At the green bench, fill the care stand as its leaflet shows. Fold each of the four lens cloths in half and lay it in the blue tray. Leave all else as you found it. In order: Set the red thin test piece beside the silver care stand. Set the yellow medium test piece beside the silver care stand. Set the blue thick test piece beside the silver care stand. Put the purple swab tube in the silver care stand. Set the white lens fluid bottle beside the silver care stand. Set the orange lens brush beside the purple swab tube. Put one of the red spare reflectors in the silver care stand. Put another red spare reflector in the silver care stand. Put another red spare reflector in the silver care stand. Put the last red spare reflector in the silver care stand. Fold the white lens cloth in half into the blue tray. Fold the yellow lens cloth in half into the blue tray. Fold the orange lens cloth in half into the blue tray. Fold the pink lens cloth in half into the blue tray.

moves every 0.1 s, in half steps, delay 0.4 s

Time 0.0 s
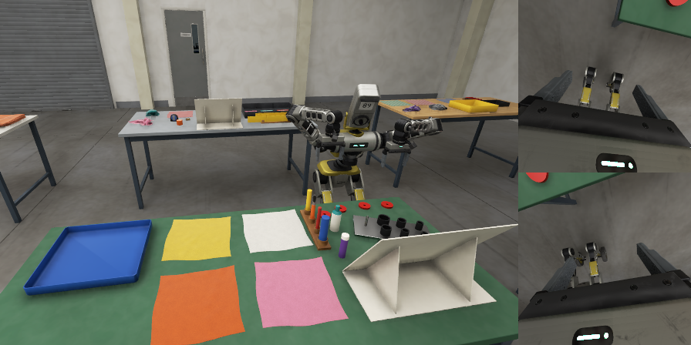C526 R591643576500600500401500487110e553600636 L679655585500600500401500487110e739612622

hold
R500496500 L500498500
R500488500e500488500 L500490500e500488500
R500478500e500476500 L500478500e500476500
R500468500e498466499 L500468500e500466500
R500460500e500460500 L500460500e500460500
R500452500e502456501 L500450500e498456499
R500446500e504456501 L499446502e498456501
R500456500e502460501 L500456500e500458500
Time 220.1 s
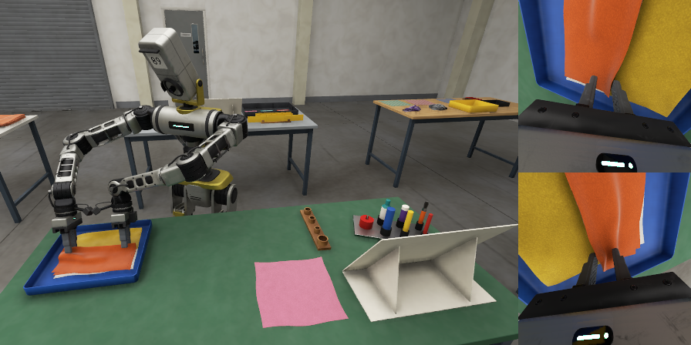C526 R334677448505594466515466407028e310608533 L380678455506594466485534593028e445603468

R501448504500500500504 L501448504500500500504
R505442505504500501500 L505440505504500501500
R512440508508500502505 L513440506506498502506
R518438509510500501500 L519440507510500501500e525466486
R520440510512500501506 L520442510514500502505e531468486
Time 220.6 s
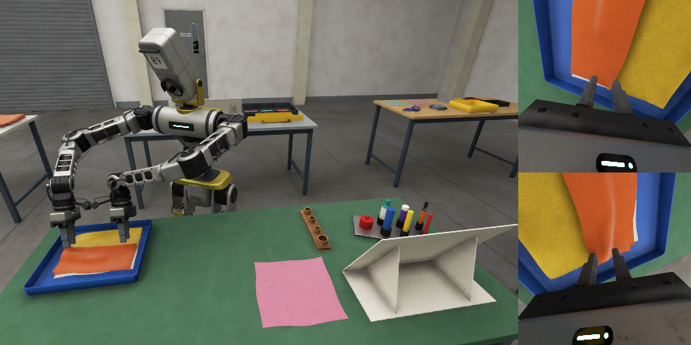C526 R334669448505594466515466407032e308605534 L380669456505594466485534593032e446598467

R522442510514500502500 L522442512514500502500e528468487
R524444511514500502505 L522444512514500502505
R520448510512500501500e507468481 L520448510512500501500
R516454509512500503500e510472480 L517454507510500501500
R512466508510500503500e508484486 L513464506508500500500
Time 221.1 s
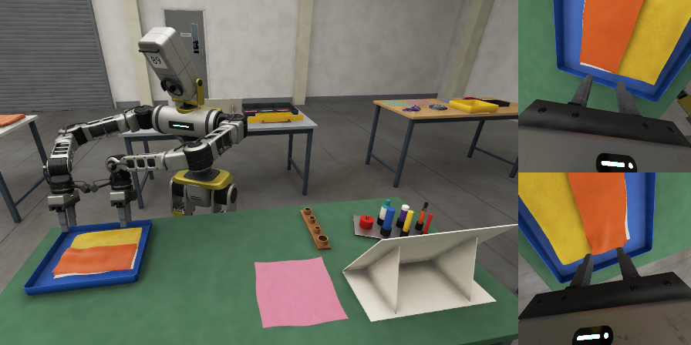C526 R339652451504597476515475404043e309598531 L384652458504597476484524596043e454589463

R509476505e505486491 L509476505506500502500
R504488501502500499500 L505488503
R502496501502500501503 L502496501500500500503
R500500500
hold
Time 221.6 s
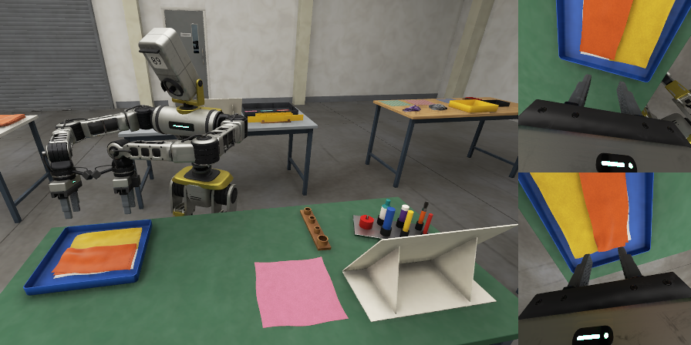C526 R343641453502599484516484403048e311592527 L389641460502599485484515598048e459585461

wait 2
B500500503
B500500510
B500500521
R502500499 B500500533
B500500543
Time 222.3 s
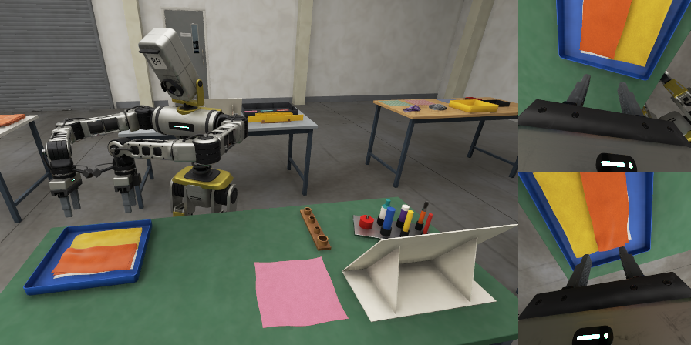C526 R343640453502599485516485402051e311591526 L389640460502599485484515598051e460584461

R502500499 L502500499 B500500552
B500500559
R502500499500498500500 B500500566
B500500571
L502500501502498501500 B500500574
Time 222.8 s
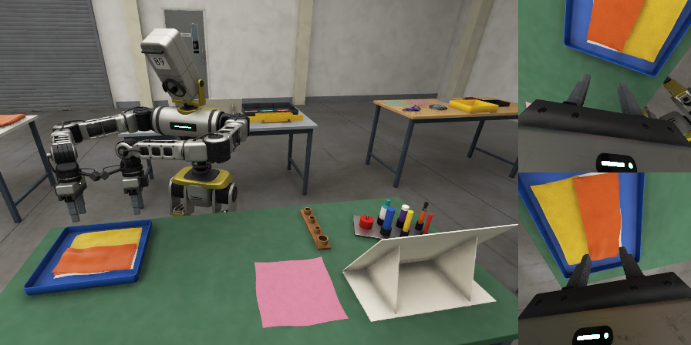C526 R354640445504599485525485404051e315591515 L399640457504599485475515596051e469584464

B500500576
L500500500 B500500576
B500500575
B500500571
B500500566
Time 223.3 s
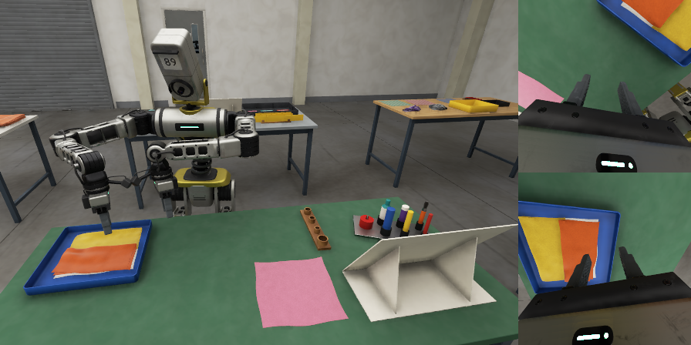C526 R391640428508599487552485416051e336591481 L431640453507599487448515584051e499585482

B500500559
B500500552
R498500499 B500500543
L498500499 B500500533
B500500522
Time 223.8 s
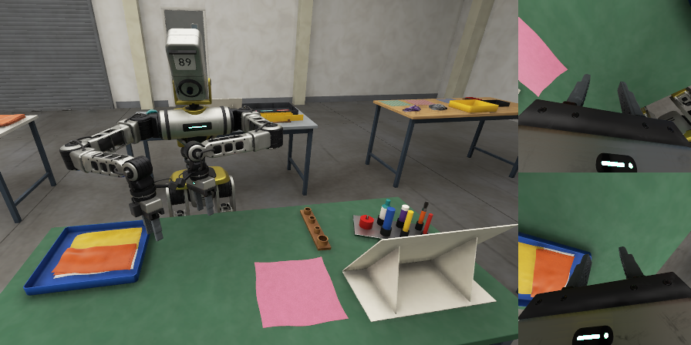C526 R429640423511599490573485433051e361591459 L461640457510599490427514567051e517585503

R498500499 L498500499501502498500 B500500511
R496500501 L498500499
hold
R498500499500502500500
hold
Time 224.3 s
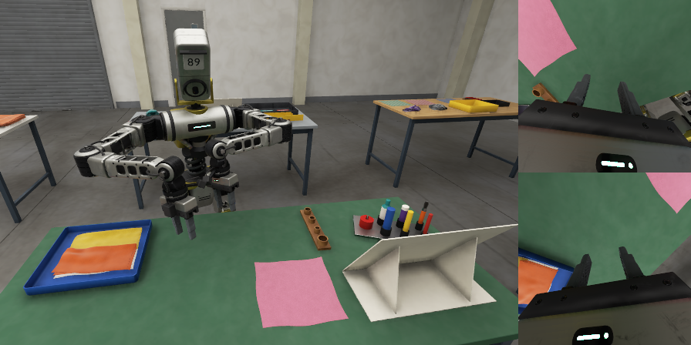C526 R447640424512599491581485444051e373591452 L474640462512599491419515557051e523585513

hold
hold
R510504503499506498496 L515504498499506498496
R521510508497512495491 L535510495497512497491
R532514513495518495500 L555514490495518495500
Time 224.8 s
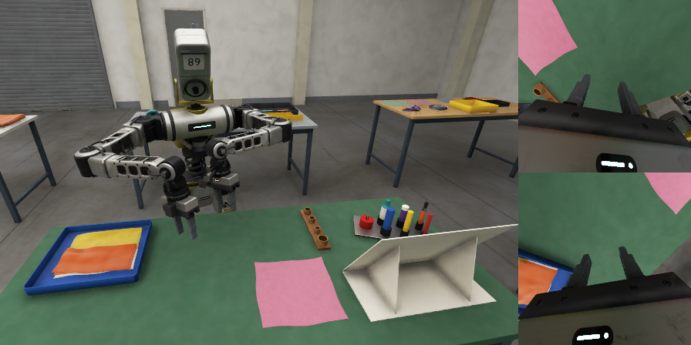C526 R447640424512599491581485443051e372591452 L474640462512599492419515557051e523585513

R541518515493522494493 L568518485494522492493
R548520515494526492500 L573520484494526492500
R549522517492528492494 L577522483492528492494
R551522518490528491500 L577522483491528494500
R553522518491528494494 L575522483491528494494
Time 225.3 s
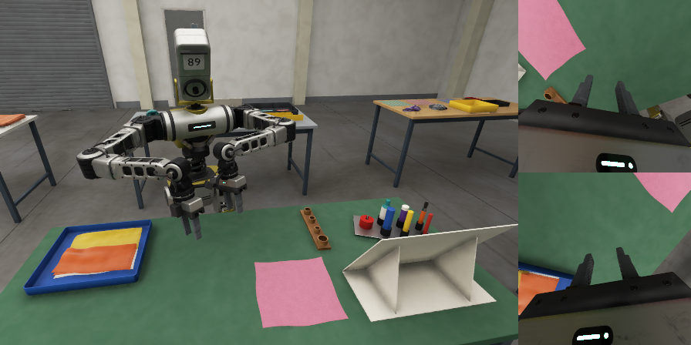C526 R454643426515598486572480434035e376593452 L485643460515598486428520566035e529586517

R554522521491528494500 L576522481489528493500
R554522521489528493493 L576522481489528495493e532506536
R557520519489526493500 L571520482489528495500
R559520520491526495494e564508509 L572520480489526495494
R558522522490528497500e573506513 L572522480489526495500
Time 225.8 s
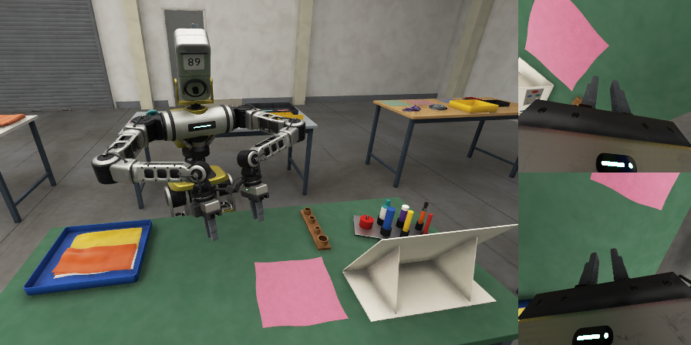C526 R467649431516596475552471420023e385596451 L504649455516596475448530580023e538588525

R559522520488528497497 L570522479489528495500
R561528519489526495500 L568526479488528497500
R562532517490526497495 L566532476490526497490
R560540508492522498500 L564542478492520498500
R558550501492516498500 L558548476492516500500
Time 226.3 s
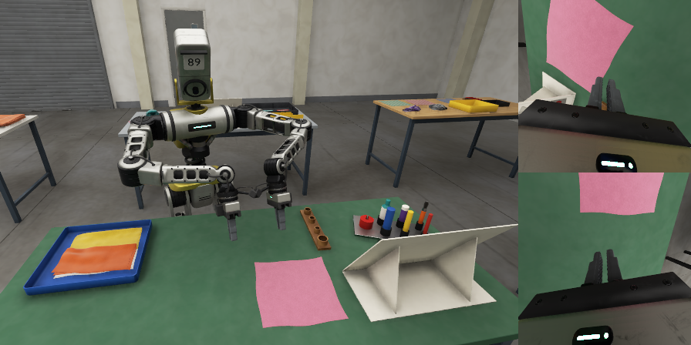C526 R484655437511591461526459412004e406600455 L526655449512591461475541588010e547592536

R550558491494508498500 L550556476494510500500
R544562483498502499500 L542562476498504499500
R536560481 L535560476
R530554481 L528552481
R523542485 L522542487
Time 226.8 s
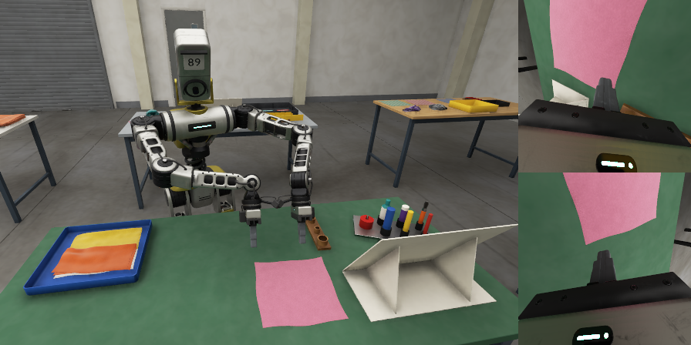C526 R501668438505588453509452413000e427607466 L543668443505588452490548587000e547601538

R515530490 L515530490
R508516494 L508514494
hold
hold
hold
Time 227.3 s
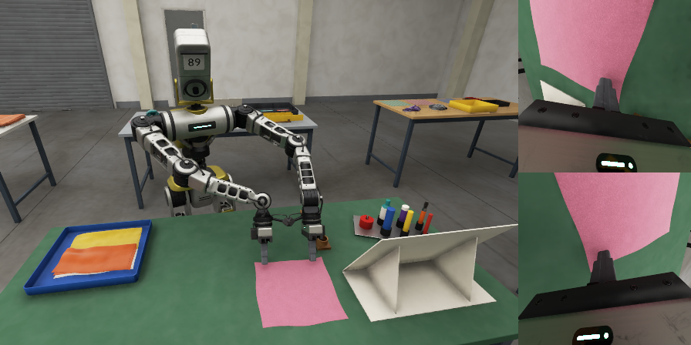C526 R508681434505588453509452413000e438613478 L551681438504588453491548587000e540609532

R501500498 L500502500
R501508498 L500508500
R500514500 L500514500
R499514502 L500512500
R500510500 L498508499
L498510499
